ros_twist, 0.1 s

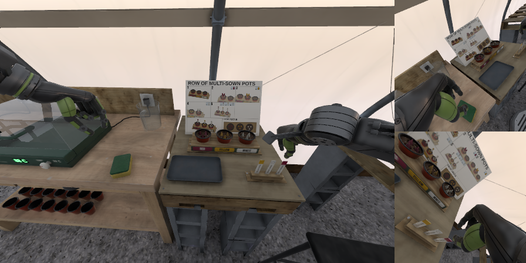R 459 -280 137, 7 -28 -96, 100 1 7, 8, tips 15 30 124, 15 64 126, 6 43 74, -10 40 66, -21 39 59. L 403 306 253, -10 -24 -97, -94 34 1, 12, tips 15 -28 124, 15 -66 125, 6 -43 75, -10 -40 66, -21 -39 60. Base. Camera 111 4 460, 81 5 -58, 6 -100 0

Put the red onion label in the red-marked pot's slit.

right_twist: {linear: {x: -0.039, y: -0.027, z: -0.018}, angular: {x: 0.33, y: -0.04, z: -0.31}}
right_gripper: {position: 0.008}
right_thumb: {thumb_x: 0.000, thumb_y: 0.000, thumb_z: 0.000}
right_index: {index_x: 0.000, index_y: 0.000, index_z: 0.000}
right_middle: {middle_x: 0.000, middle_y: 0.000, middle_z: 0.000}
right_ring: {ring_x: 0.000, ring_y: 0.000, ring_z: 0.000}
right_little: {little_x: 0.000, little_y: 0.000, little_z: 0.000}
left_twist: {linear: {x: 0.000, y: 0.000, z: 0.000}, angular: {x: 0.00, y: 0.00, z: 0.00}}
left_gripper: {position: 0.012}
left_thumb: {thumb_x: 0.000, thumb_y: 0.000, thumb_z: 0.000}
left_index: {index_x: 0.000, index_y: 0.000, index_z: 0.000}
left_middle: {middle_x: 0.000, middle_y: 0.000, middle_z: 0.000}
left_ring: {ring_x: 0.000, ring_y: 0.000, ring_z: 0.000}
left_little: {little_x: 0.000, little_y: 0.000, little_z: 0.000}
cmd_vel: {linear: {x: 0.000, y: 0.000}, angular: {z: 0.00}}
